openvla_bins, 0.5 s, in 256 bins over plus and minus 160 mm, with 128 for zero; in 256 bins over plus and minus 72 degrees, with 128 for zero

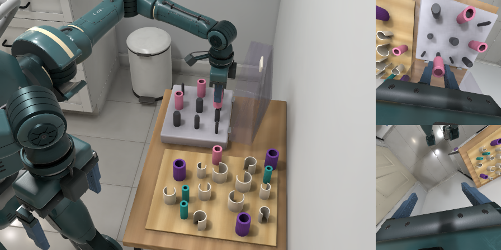R -184 136 701, 0 70 72, 52 -61 59, 110. L 90 -90 1326, 0 69 72, 15 -71 68, 27. Base. Camera 1040, 0 -70 -72

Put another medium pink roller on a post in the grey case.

128 128 128 128 128 128 255 128 154 155 128 128 128 39 128 128 128
